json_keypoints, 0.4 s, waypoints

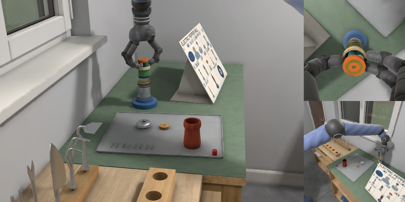R 348 -1130 175, -1 -4 -100, 100 -1 -1, 45, tips 0 -35 159, 15 32 160, -15 32 160. Base. Camera 1051 274 647, -43 -82 -37, -88 48 -3
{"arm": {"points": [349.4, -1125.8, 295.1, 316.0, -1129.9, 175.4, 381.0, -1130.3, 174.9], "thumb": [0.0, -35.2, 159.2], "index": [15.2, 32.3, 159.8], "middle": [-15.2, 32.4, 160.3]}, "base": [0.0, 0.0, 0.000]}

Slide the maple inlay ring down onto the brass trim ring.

{"arm": {"points": [348.6, -1125.6, 292.2, 322.9, -1130.0, 172.5, 372.9, -1130.3, 172.2], "thumb": [0.0, -30.8, 157.8], "index": [15.2, 28.9, 159.1], "middle": [-15.2, 29.0, 159.2]}}
